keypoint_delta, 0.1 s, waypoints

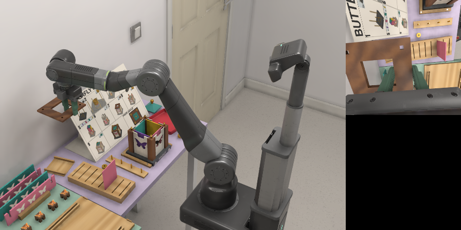R -401 1064 1484, 1 100 0, 85 0 -53, 36. Base. Camera 1378, 0 59 81, 100 -1 0

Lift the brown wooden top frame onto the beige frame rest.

R452560490504499494488501506 B501501500
